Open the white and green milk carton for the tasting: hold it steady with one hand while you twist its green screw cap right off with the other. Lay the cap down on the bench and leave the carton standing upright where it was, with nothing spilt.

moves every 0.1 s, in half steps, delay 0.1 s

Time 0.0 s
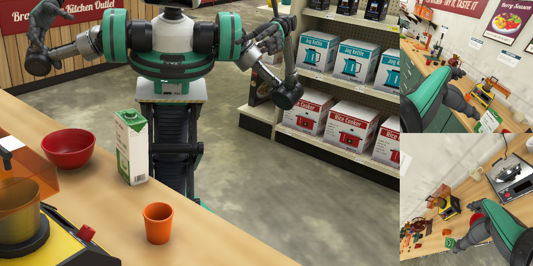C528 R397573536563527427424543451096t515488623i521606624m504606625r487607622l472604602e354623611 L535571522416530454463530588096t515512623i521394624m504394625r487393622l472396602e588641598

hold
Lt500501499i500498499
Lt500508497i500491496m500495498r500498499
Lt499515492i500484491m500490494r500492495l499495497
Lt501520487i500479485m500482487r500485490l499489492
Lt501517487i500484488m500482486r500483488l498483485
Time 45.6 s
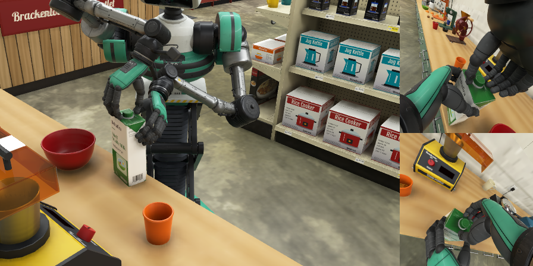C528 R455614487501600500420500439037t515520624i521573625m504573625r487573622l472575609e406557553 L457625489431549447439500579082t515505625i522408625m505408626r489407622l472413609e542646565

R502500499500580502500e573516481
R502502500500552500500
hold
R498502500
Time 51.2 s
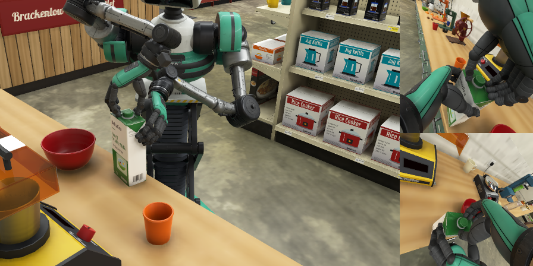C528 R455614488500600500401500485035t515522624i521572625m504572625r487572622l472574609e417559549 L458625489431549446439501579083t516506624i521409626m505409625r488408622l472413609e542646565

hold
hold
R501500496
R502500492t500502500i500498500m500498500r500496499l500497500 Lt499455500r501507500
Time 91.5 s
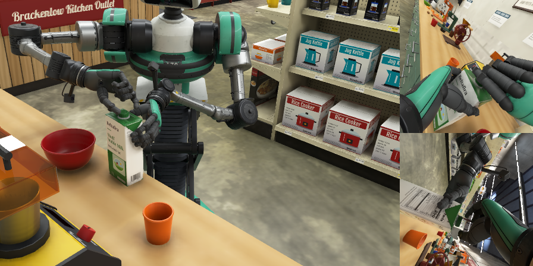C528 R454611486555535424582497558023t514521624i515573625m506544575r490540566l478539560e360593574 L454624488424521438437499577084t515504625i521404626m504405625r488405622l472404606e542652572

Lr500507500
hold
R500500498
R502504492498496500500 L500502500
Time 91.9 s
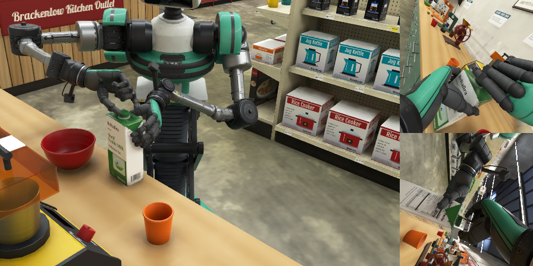C528 R454611486555535424582497558023t514521624i515573625m506544575r490540566l478539560e360593574 L454624488424521438437500577083t516504625i521405626m504405625r487406622l472406607e542652572

R501508488498492500500 L500506500t499455499r500508501l501502501
R500512490500494500500e507498489 L500508500
R499516496 L500510500
R500514498
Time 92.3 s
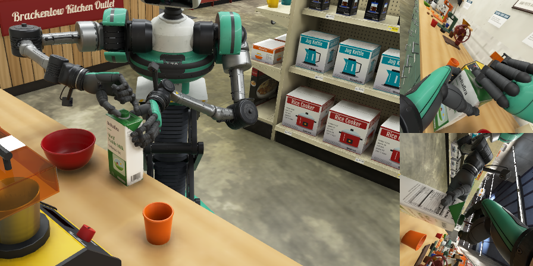C528 R455612484558534426579497561023t514521624i515573625m506544575r490540566l478539560e361594572 L454624488424520438437500577083t516504625i521406626m504406625r487406622l472406607e542653572

R500512500 Lt498454499r500506500l500503501
hold
R500502498
hold
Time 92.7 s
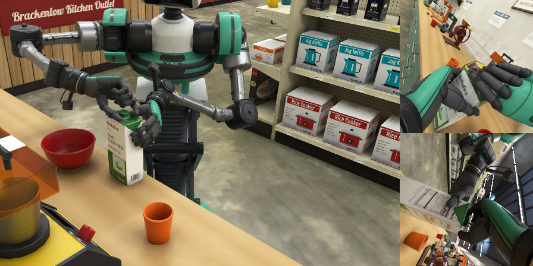C528 R455615484558534426579497561023t514521624i515573625m506544575r490540566l478539560e361594572 L454624489424520438437501577084t516505625i521406626m504406625r488406622l473406608e542653572

Rt501506500i500496500 Lt497455499r500507500l500504501
hold
Rt500506500i500495500
Rt500505500i500495500
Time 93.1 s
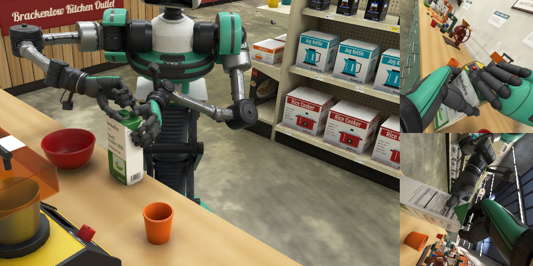C528 R455615484558534426579497561019t515523624i515571625m507544575r490540566l478539560e362594572 L454624489424521438437501577084t516505625i521406626m504406625r488407622l473407608e542653572

Rt500504500i500495500
Rt500504500i500495500 Lt496455499l500502501
Rt500504500i500495500
Rt500504500i500495500
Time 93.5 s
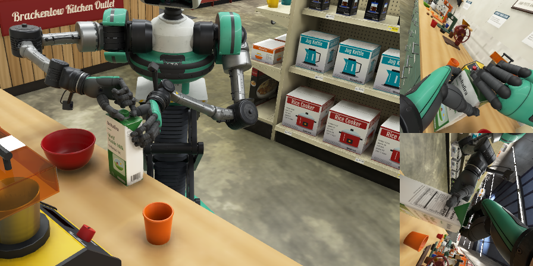C528 R455615484558534426579497561009t515530624i515565625m507544575r490540566l478539560e362594572 L454624489424521438437501577084t516505625i521406626m504406625r488407622l473407608e542653572

Rt500504500i501495500
Rt500505500i501495500
Rt500505500i501495500
Rt500501500i500498500
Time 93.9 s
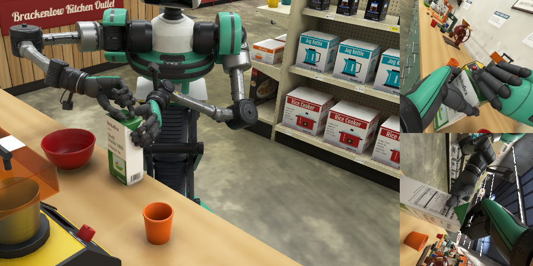C528 R455615484558534426579497561002t515534625i516559626m507544575r490540566l478539560e362594572 L454624489424520438437501577083t516505625i521406626m504406625r488407622l473407608e542653572

Rt501516494i502484494m500500498r500500498l501500498 Lt495456499
Rt504532484i506469483m500500497r500500497l501500497
Rt506542475i509461474m500500497r500500497
Rt506538477i508465477m500500497r500500497l501500497
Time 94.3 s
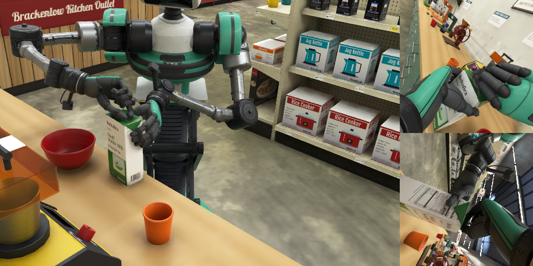C528 R455615484558534426580497561000t515539623i516554624m507544573r490540565l479539558e362594571 L453624489424520438437501577083t515505625i521406626m504406625r488407622l473406608e542653572

Rt507535479i507469480m500500497r500500497
Rt510531481i507470480m500500497r500500497l500500498
Rt511523486i506474482m500500497r500500497l500500498
Rt510521488i505476484m500500497l500500498
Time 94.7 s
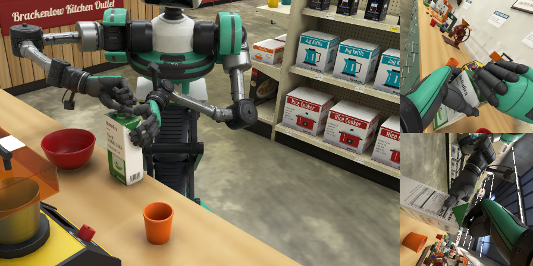C528 R456614484558534426579497561000t509554616i518544620m507544570r490540561l479539556e362594571 L453624489424520438437501578083t515505625i522407626m505406625r488407622l473406608e542653572

Rr500501497l500501498
Rt510517491i504480487r500500499l500500499
Rt508499500i501497497m500499501r500500502l500500502
Rt505478506i497518504m500500502r500500504l500499506 Lt496457500i499523500l499503501
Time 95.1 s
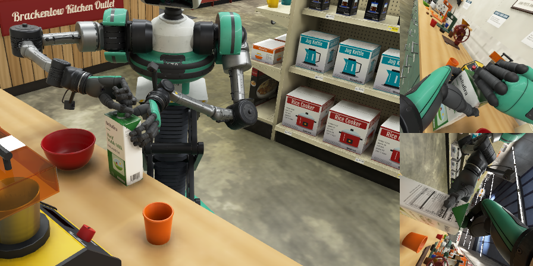C528 R456614484558534426579497561000t509554617i519544620m506545568r490540558l479540553e362594571 L453624489424520438437501578083t515505625i522407626m505406625r488407622l473406608e542653572

Rt504470507i496526505m500498505r500500504
Ri496527505m500499505
Rt507482504i498515502m500500502r500500502l500500502 Lm500517499r500507501l499501501
Rt503494501i499503500m500500502r500500502
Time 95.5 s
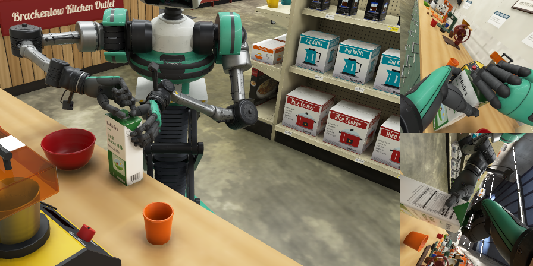C528 R455615484558534426580497561012t512528624i515568625m506544572r491540563l478539559e361594572 L453624489424520438437500577084t515505625i521406626m504406625r488407622l472407608e542653572

R500500498i500498500
Rr500500502 Lt497457500l500504501
hold
R500502500t500501500
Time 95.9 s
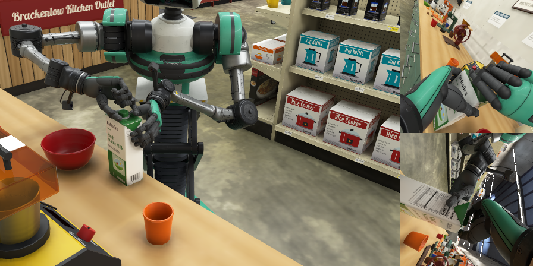C528 R455615484558534426579497561020t515522625i515571626m507544574r491540565l478539560e361594572 L454624489424520438437500577084t515506625i521407626m505407626r488407622l472407608e542653572

R500504502
R498504501
hold
hold
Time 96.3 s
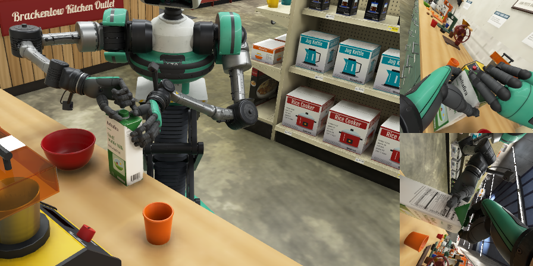C528 R454615484558534426579497561019t515523625i515571626m507544574r491540566l478539560e361594572 L454624489424521438437501577084t515506625i521407626m505407626r488407622l472407608e542653572

hold
hold
R500502498
hold
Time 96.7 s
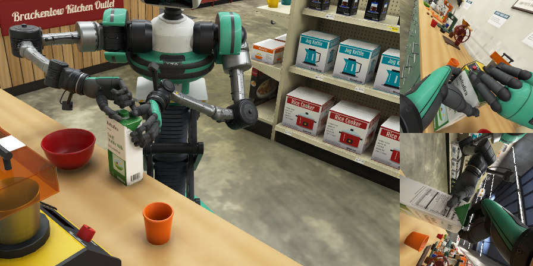C528 R454615484558534426579497561019t515523625i515571626m507544574r491540566l478539560e361594572 L454624489424521438437501577084t515506625i521407626m505407626r488407622l472407608e542653572

R501502496
hold
hold
R500500500
